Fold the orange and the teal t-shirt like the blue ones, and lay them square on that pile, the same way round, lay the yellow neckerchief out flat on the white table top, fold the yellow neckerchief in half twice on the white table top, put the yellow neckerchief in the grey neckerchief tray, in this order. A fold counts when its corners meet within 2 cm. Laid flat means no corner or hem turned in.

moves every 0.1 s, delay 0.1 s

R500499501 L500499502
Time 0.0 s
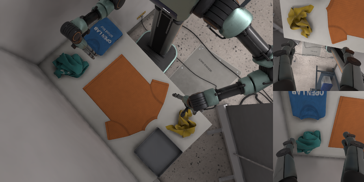C584 R428774342500600500578500437126t500425646i512574647m488574647e475741400 L570768261500600500422500563126t500575645i512426647m488426647e639684291

B501505495
B504517482
L501499500 B509533465
B514546451
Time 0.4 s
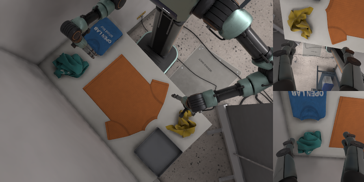C584 R428774343500600500575499434126t500425646i512574647m488574647e477741399 L568767258500600500425500566126t500575645i512426647m488426647e639684287

B516552445
R503499495 B516553444
B514547450
B511538459
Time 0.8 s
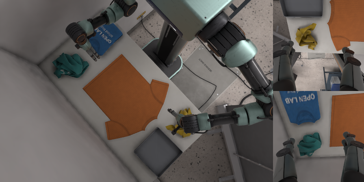C584 R434774340500600500565500424126t500425646i512574647m488574647e490741391 L558769234500600501435499576126t500575645i512426647m488426647e634684257

B506520478
hold
L513495504
L510494502499500500500
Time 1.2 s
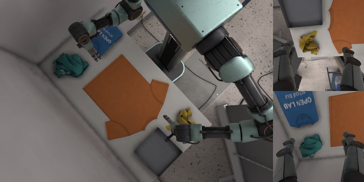C584 R437773341500600500560500420126t500425646i512574647m488574647e499741387 L554769228500600501440500580126t500575645i512426647m488426647e629680239

L508495498
L509498495500500499500
hold
L512498498
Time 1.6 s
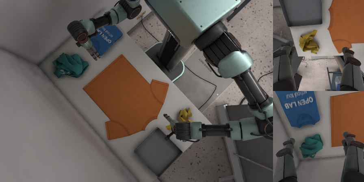C584 R435774342500600500560500420126t500425646i512574647m488574647e499741386 L554768229502600500440501580126t500575645i512426647m488426647e628677239

L513496501500500500500
hold
L509495502
Rt500505500i500495500m500495500 L508498501t500495500i500505500m500505500
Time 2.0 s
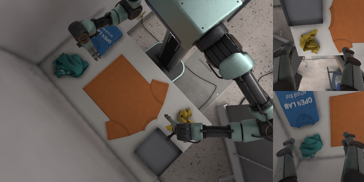C584 R436773342500600500560500420126t500425646i512574647m488574647e499741386 L555768229502600500440501580126t500575645i512426647m488426647e628676238

R503501499500501500500t500512500i500488500m500488500 L508500502500501500500t500488500i500512500m500512500
R507502499500502499500 L508502507500502501500t500488500i500512500m500512500
R511504501500504499500t500510499i500489499m500489499 L508503514499505502500t500490500i500511500m500511500
R514507503500505498500t500507499i500489499m500489499 L507506522499507502500t500493500i500511500m500511500
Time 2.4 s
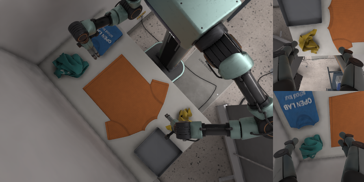C584 R437774342501600500558499419109t500436646i512562647m488562647e500741387 L554769231501600500442501581109t500564646i512438647m488438647e629680240

R517510504500507497500t500506500i500489500m500489500 L505511530499509503500t500494500i500511500m500511500
R520513504500509496500t500506500i500488500m500488500 L503515537498511504500t500495500i500511500m500511500
R521515504500510496500t500506500i500487500m500487500 L503517538498513503500t500494500i500511500m500511500
R522517503500511495500t500507500i500488500m500488500 L502519538498513503500t500493500i500511500m500511500
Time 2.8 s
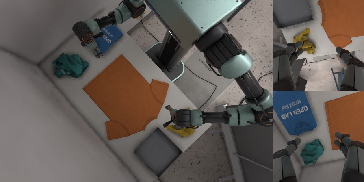C584 R444778344506600500549497413089t500444646i512549647m488549647e504742389 L553775244497600498454500589090t500557646i512450647m488450647e634693250

R522518503500511495500t500508500i500488500m500488500 L500520537499514503500t500492500i500511500m500511500
R522519502500511495500t500509500i500488500m500488500 L499522537499514504500t500491500i500512500m500512500
R521519502500511496500t500509500i500488500m500488500 L498523535499514504500t500491500i500512500m500512500
R521520501500511495500t500509500i500490500m500490500 L499524534498515504500t500491500i500512500m500512500
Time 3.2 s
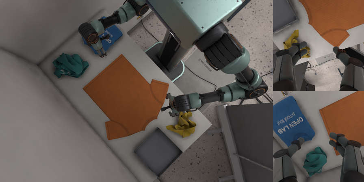C584 R452786345512599498534494406066t500453645i512535647m488535647e510742392 L552783260492600498473500596068t500548646i512463647m488463647e636716278

R521521501500511495500t500510500i500495500m500495500 L499525533498515503500t500492500i500505500m500505500
R520522500500512495500t500512500i500496500m500496500 L499525531498515503500t500490500i500505500m500505500
R520522499500512495500t500512500i500498500m500498500 L498525528499515504500t500488500
R519522498500511495500t500503499i500496499m500496499 L499525525499515504500t500499499
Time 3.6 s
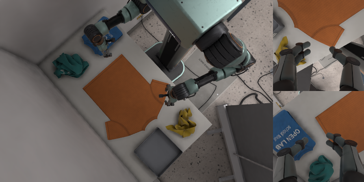C584 R460795346519598496517492402046t500465646i512528647m488528647e515742394 L550793274487599497494502600049t500537646i512471647m488471647e630725310

R518523498500512495500t500512497i500489497m500489497 L498526522498515504500t500492498i500509498m500509498
R517523498500512496500t500503500i500498500m500498500 L499526521498515503500t500495500i500501500m500501500
R517525498500512495500t500512498i500493499m500493499 L498527520498515503500t500490498i500506498m500506498
R517526497500511495500t500498502i500506502m500506502 L498527518499514504500t500484496i500509497m500509497
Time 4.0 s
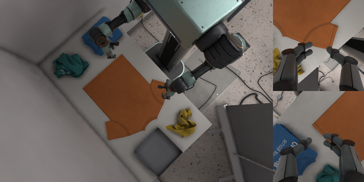C584 R467804345525597492500492400031t500474644i512522645m488522645e518742396 L548803284482598499515504599036t500529645i512476646m488476646e624724327

R517529496500507497500t500498501i500505501m500505501 L498531517499510503500t500500501i500497500m500497500
R518531494500504499500 L497533515499506502500
R516529494 L497531512t500508502i500492502m500492502
R512524494 L498525508
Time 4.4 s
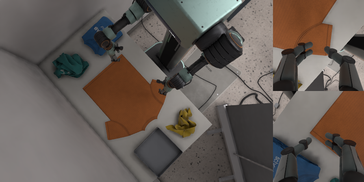C584 R473816343528595490490493401036t500473645i512526646m488526646e521742396 L546816291479598500527506596033t500526646i512475646m488475646e619725334

R508517496 L500517504
R505510498 L501510502
R504504499 L501505500
hold
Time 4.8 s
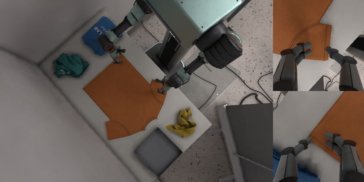C584 R476822342528595490490493401037t500472645i512527647m488527647e521741394 L545822292479598500527506596038t500528645i512473646m488473646e615726335

L502501499
R501500499
L502501500
hold
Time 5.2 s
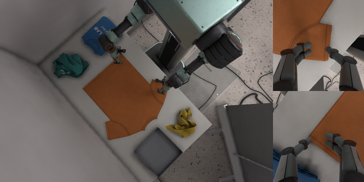C584 R476823342528595490490492401037t500472645i512527647m488527647e522741394 L545822292479598500527506596038t500528645i512473646m488473646e615726335

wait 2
R502500500
hold
R503500500 L503502499
hold
R503500499
hold
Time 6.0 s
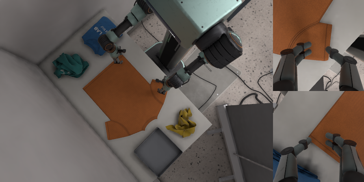C584 R476823342528595490490492401037t500472645i512527647m488527647e522741394 L546823292479598500527506596038t500528645i512473646m488473646e615726334

hold
R502503500 L501503499
R502505500 L501505500
R502507500499500500500 L501508500
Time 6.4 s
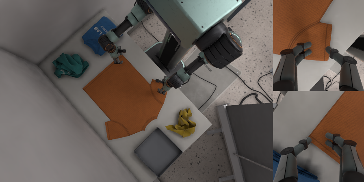C584 R476823342528595490490492401037t500472645i512527647m488527647e522741394 L546823292479598500527506596038t500528645i512473646m488473646e615727334

R503508499 L501509500
R503508500 L501508499499500500500
R502505499 L501506500
R502503500 L501504500
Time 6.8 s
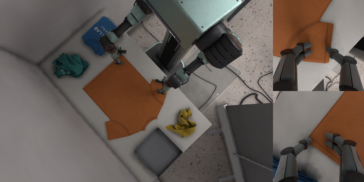C584 R477826342528595489490492401037t500472645i512527647m488527647e521741394 L545826292479598499527507596038t500528645i512473646m488473646e614728334

hold
hold
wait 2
R502502500 L501502500
R502503499 L501503500
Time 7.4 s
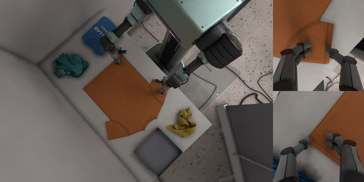C584 R477827342528595489490492401037t500472645i512527647m488527647e521741394 L545827292479598499527507596038t500528645i512473646m488473646e614728334

R502503499 L501504499
R503503499 L501504499
Lt500501501
Rt500499501
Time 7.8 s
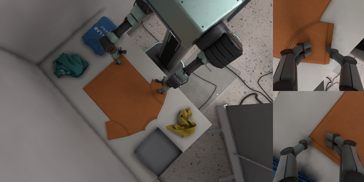C584 R477827342528595489490492401037t500473645i512527647m488527647e521741393 L545827292479598499527507596037t500528645i512473646m488473646e613728333

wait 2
Rt500498501 L501502499t500501501
hold
Lt500501501
hold
Lt500501501
hold
Rt500504500i500495500m500495500 L501503499t500495500i500504500m500504500
R502503498500500500500t500505500 L501503498501500500500
R502502497501500500500 L500503497t500495500i500504500m500504500
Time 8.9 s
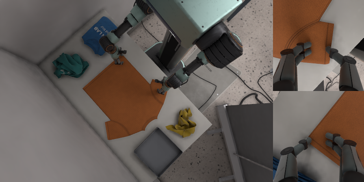C584 R477827341528595490490492401037t500473645i512526647m488526647e521742393 L545827292479598499527506596037t500527646i512474646m488474646e613728333

R502502497t500505500i500495500m500495500 L500503496501500500500t500495500i500504500m500504500
R503503497501500500500t500504500i500495500m500495500 L501502497t500495500i500504500m500504500
R503503498t500504500i500495500 L501502497t500495500i500504500m500504500
R502502498t500504500i500495500m500496500 L501503498500500500500t500495500i500504500m500504500
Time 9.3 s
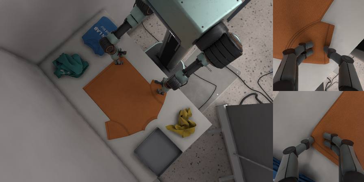C584 R477827340528596491490493401025t500479645i512520647m488521646e520741392 L545827291479598501527504596025t500521645i512479646m488479646e613729331

R502503499t500504500i500495500m500496500 L501503498t500495500i500504500m500504500
R502503498t500504500i500495500 L501503498t500496500i500504500m500504500
R503503498t500504500i500495500m500497501 L501503497t500496500i500504500m500504500
R502503498t500504500i500495500m500497501 L501503497t500496500i500504500m500504500
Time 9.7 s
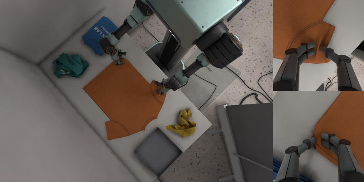C584 R477827339528596491490493401016t500483645i512515647m488517646e520741391 L544827291479598501527504596015t500515645i512483646m488483646e613729330

Rt500504500i500495500m500497501 L501503497t500496500i500504500
R502503499t500504500i500495500m500497501 Lt500496501i500504501m500503501
R502503498t500504500i500495500m500497501 L501503498t500496501i500504500m500503501
Rt500504500i500495500m500497501 Lt500496501i500505500m500503501
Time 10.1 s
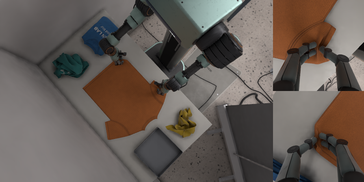C584 R477827338528596490490493401007t500488645i512509647m488514646e520741390 L544827289479598501527505596007t500511645i512487647m488487646e613730330

Rt500504500i500495500m500497501 Lt500495500i500506500m500504501
Rt500504500i500495500m500497501 Lt500494500i500505500m500504500
R503503501t500505500i500494500m500502501 Lt500494500i500506500m500505500
Rt500506500 L502504500t500499499i500507499m500506500
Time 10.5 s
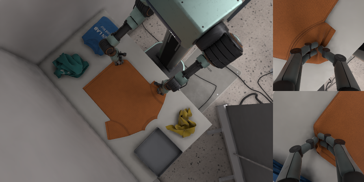C584 R476827338528596490490493401000t500491646i512505647m488511646e520741390 L544827289479598501527505596000t500507646i512492647m488489647e613730329

Rt500504499 Li500508499m500501500
Rt500512494i500488494m500491497 Lt500491496i500507497m500506498
Rt500522487i500479488m500482493 Lt500479490i500514493m500513494
Rt500530480i500473483m500476489 Lt500469482i500521487m500521489
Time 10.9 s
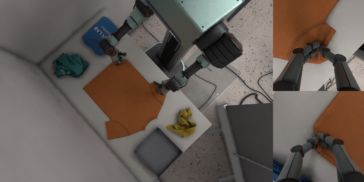C584 R476827338528596491490493401000t500492646i512505649m488511646e520741390 L544827289479598501527505596000t500507646i512494648m488491647e613730329

Lt500469480i500524486m500523488
Rt500524484i500480488
hold
Rm500481491
hold
R502502501501501499500 L503502501
R502501501501502499500 L503500501500501500500
R502500501501504499500 L502496500500503500500
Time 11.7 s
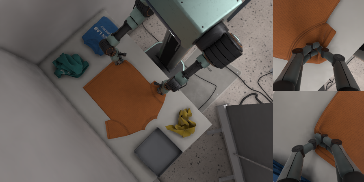C584 R477827338528595491489494401000t500498643i512497645m488507645e520741389 L544827289479598501527505596000t500504646i512495647m488491646e613730329

R503498500501506499500 L501491499500505500500
R502495500502509499500 L499485497499507500500
R501493499503512499500 L498480496499509499500
R499492498503514499500 L496478494499510499500
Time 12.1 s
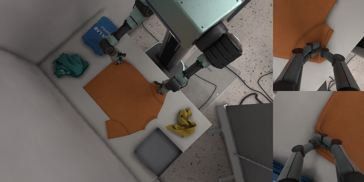C584 R477826338529595490481496402000t500498643i512497645m488507645e520741390 L544823289479598502534505594000t500504646i512495647m488491646e614729330

R498492497503514498500 L494479492499511500500
R497493496502513498500 L492480490499511500500
R497494496502512498500 L490482489499510499500
R497494496503513499500 L489484487499510499500
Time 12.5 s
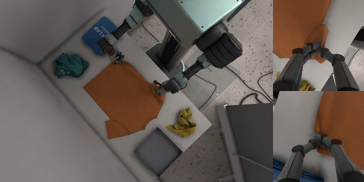C584 R475823337529595488462500407000t500498643i512496645m488507645e520741390 L541814286481598503548506588000t500504646i512495647m488491646e614730329

R496494496503513499500 L487485486499510500500
R497495495502513499500 L487487486499509500500
R496495495502512498500 L486488485499509500500
R496496495503512498500 L486491484499510499500
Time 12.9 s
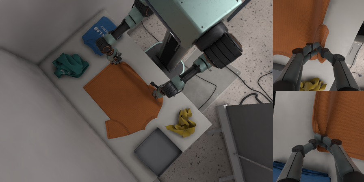C584 R473820335529595486446504416000t500499643i512496645m488507645e519742390 L535807281482598504559507580000t500504646i512495647m488491646e610733325

R495497495503512499500 L484493483499510499500
R496498495502511499500 L486495485499508500500
R497498495501509499500 L489497488499507500500
R499499497501507499500 L493499491499505500500
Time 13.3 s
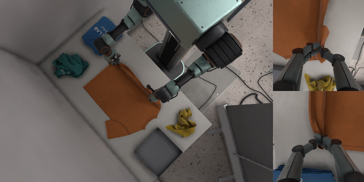C584 R471819333529595485432509427000t500499643i512496645m488507645e517742389 L528804274484599505570508571000t500504646i512495647m488491646e604737318

R500500498501505500500 L495500494500503500500
L499500497500502500500
hold
R502500500500500500500m500481490
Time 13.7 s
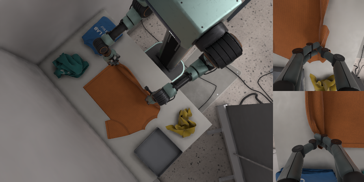C584 R470819332528595484427510432000t500499643i512496645m488507645e516742389 L525803272484599506574508567000t500504646i512495647m488491646e601739315

hold
hold
hold
hold
hold
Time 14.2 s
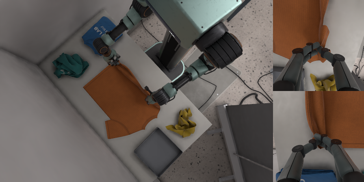C584 R470819332528595484427510432000t500499643i512496645m488507645e516742389 L525803272484599506574508567000t500504646i512495647m488491646e601739316

R502500499
hold
hold
hold
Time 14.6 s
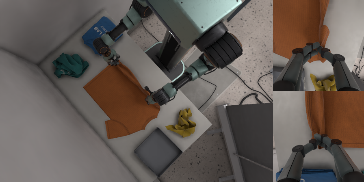C584 R470819332528595484427510432000t500500643i512496645m488506645e516742389 L525803272484599506574508567000t500504646i512495647m488491646e601739316

hold
L502501499
hold
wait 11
R501500499500501500500 L500501498500501500500
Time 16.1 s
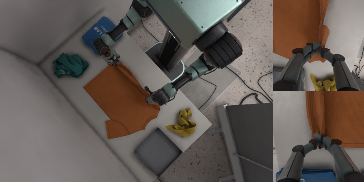C584 R470819332528595484427510432000t500500642i512496644m488507645e516742389 L525803272484599506574508567000t500504646i512495647m488491646e601739316

R500500499501502499500 L498501496500502500500
R499500497503504499500 L494501492500503499500
R497500496504505498500 L491501489500505499500
R496500494505507497500 L486503485501507498500
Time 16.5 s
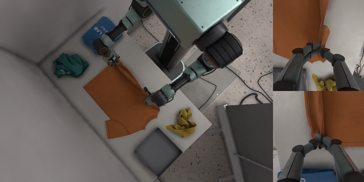C584 R469819332529595485425513436000t500500642i512496644m488506645e515742388 L523803270485599506576507565000t500504646i512495647m488491646e599739314

R494501493506510496500 L483505482501509498500
R495502493507511496500 L481508481501510498500
R494503494507511496500 L482510482500510497500
R495504494508511496500 L483513484500510497500
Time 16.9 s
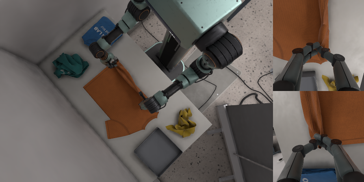C584 R466819329533594489418523448000t500501642i512496644m488506645e510742384 L515806263489599509584504554000t500504646i512495647m488491646e590742306

R495505495508511496500 L485516486500511498500
R496506495507511496500 L487519487501511498500
R497506496507511496500m500481490 L489521488501510497500
R498507496508512496500 L490523489500511497500
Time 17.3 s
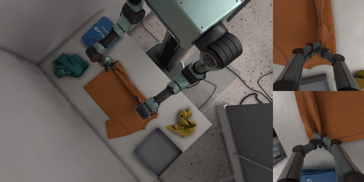C584 R464822327537593494412533465000t500501642i512496644m488506645e503740379 L509813257495599511591500541000t500504646i512495647m488491646e579742299

R498508497507512496500 L493524492500511498500
R499508498506511496500 L495522495500509498500
R501506500505508497500 L499518498500507498500
R502503500504505498500 L500512499500505499500
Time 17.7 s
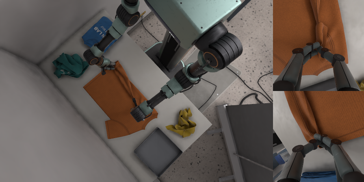C584 R462825326542591497410541483000t500501642i512496644m488507646e496739376 L505822254501599512596496528000t500504646i512495647m488491646e570741293

R502502500502503499500 L501507499500503500500
L502503500
hold
L502501500
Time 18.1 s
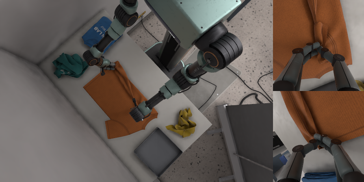C584 R462826326543590497410542487000t500501642i512496644m488507646e494738374 L505825254502599512597495524000t500504646i512495647m488491646e567741292

hold
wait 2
R501499500
R500499499500499501500
R498499497499498502500
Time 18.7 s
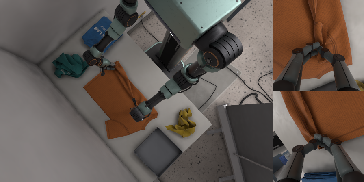C584 R462826326543590497410542487000t500501642i512496644m488507646e494738374 L505825254502599512597495524000t500504646i512495647m488491646e567741292

R496499496498497503500
R493499495497495503500
R492499493496494504500
R490499492495494505500
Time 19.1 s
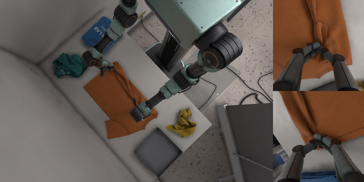C584 R459826324540592497410539481000t500501642i512496644m488507646e493738373 L505825254502599512597495524000t500504646i512495647m488491646e567741292

R491499493496495505500
R492499494497495504500
R495499495497496503500
R497499497498497502500
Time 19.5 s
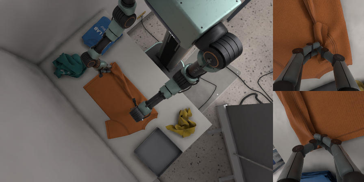C584 R455826321535594494409532472000t500501642i512496644m488507646e491737372 L505825254502599512597495524000t500504646i512495647m488491646e567741292

R499500499
R500500499499499501500
R502499500
hold
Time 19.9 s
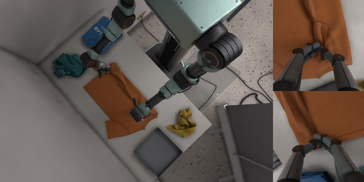C584 R453826320533594493410530470000t500501642i512496644m488507646e490736371 L505825254502599512597495524000t500504646i512495647m488491646e567741292

hold
hold
R500499499t500520487m500481490 L501501499i500522487m500522489
R498499498t500511492i500493494m500489493 L500501499t500482488i500513492m500514493
R497499498t500492500i500511500m500503498 L498501498t500504497i500494498m500497498
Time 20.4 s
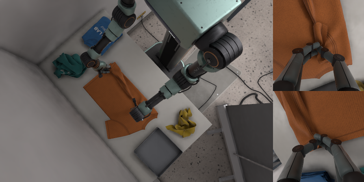C584 R453826320533594493410530469000t500501642i512496644m488507646e491736372 L505825254502599512597495524000t500504646i512495647m488491646e567741292

R497500499t500479503i500522502m500513501 L497501498t500520500i500482500m500486500
R496499499t500476504i500519502m500515501 L496501498t500523500i500479500m500484500
R496499499500500500500t500474505i500520504m500515502 L494501498t500521501i500482500m500485501
R497499500t500490502i500511502m500507501 L493501498t500509500i500492500m500493501
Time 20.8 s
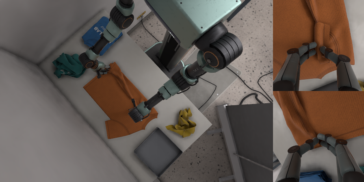C584 R451826319533594493410530469009t500487644i512510645m488515646e488735370 L503825253502599512597495524018t500518645i512483646m488482646e565740291

R497499500t500498501i500506501m500502501 L493500498t500502500
R496498501 L493500498
R496498500t500502500m500502501 L492499497i500501500
R497497500 L491497497
